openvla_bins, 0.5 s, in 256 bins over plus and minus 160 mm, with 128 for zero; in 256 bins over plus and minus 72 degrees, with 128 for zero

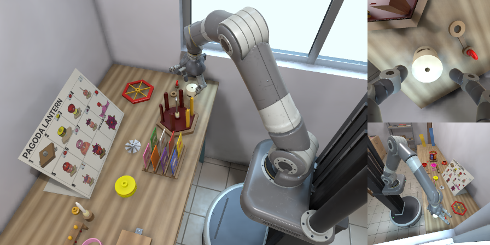R 39 -181 1251, -3 55 83, -61 -67 42, 67, tips 0 -46 176, 30 124 157, 0 44 178, -30 125 157. Base. Camera 970, -2 -61 -79

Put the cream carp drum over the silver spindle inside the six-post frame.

129 140 142 128 128 128 84 128 138 128 128 128 128 128 118 128 128 128 128 128 128 128
